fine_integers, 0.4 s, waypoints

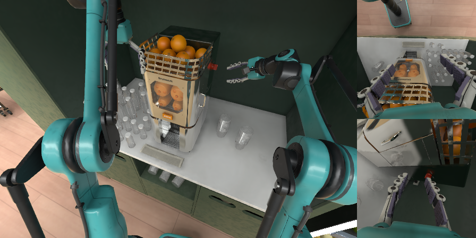R 788 -125 590, 55 59 -59, 66 12 74, 49. L 543 288 708, 0 0 -100, 0 100 0, 116. Camera 55 13 1013, 68 12 -73, 17 -99 0
78839,-12504,59048,14587,22331,13439,4918,54334,28832,70821,0,-31408,6,11598

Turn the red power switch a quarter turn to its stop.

92127,-7940,55207,16774,18812,14904,4918,54360,28863,70805,-1,-31407,6,11600
